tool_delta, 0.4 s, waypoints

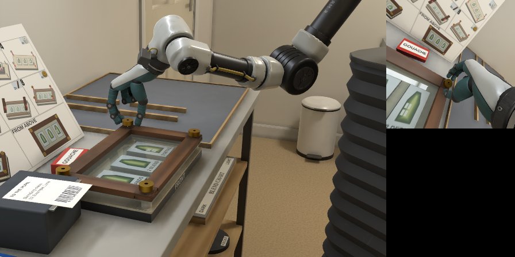R -137 364 1015, 1 100 0, -94 1 35, 32, tips 15 23 124, 24 70 125, 6 70 125, -10 41 61, -22 39 55. Base. Camera 434, 1 35 94, 100 -3 0

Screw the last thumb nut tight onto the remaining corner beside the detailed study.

R502500499499501393501t500500500i500500500m500501500r500500504l500500504 B500500500
